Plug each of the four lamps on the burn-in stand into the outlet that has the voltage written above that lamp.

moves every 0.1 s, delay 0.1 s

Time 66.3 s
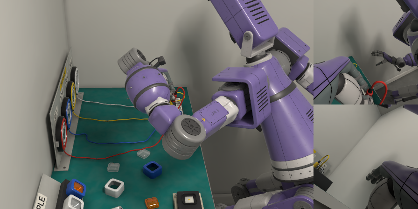C531 R582728643417535543470406516096t515488623i521606624m504606625r487607622e691705593 L523668553554584491485499401001t515464624i517442626m507455563r490457555e526657477

L516490499500500494500
L505497500
Lt505482494i503521492
Lt504489497i501514495m500500499
hold
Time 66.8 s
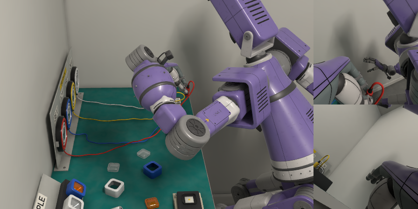C531 R582728643417535543469406516096t515488623i521606624m504606625r487607622e691705593 L532663553561579490484500401001t515464624i519442627m507455563r490457555e528657475

Lt504487496i496515494
Li501513495
hold
hold
hold
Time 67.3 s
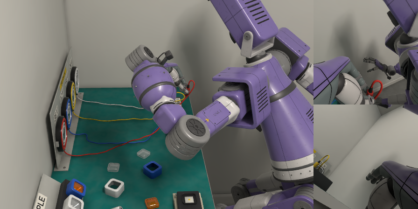C531 R582728643417535543469406516096t515488623i521606624m504606625r487607622e691705593 L532663553561579490484500401002t517466625i516443626m507455562r490457555e528657475

hold
hold
hold
Lt499487496i502515495
hold
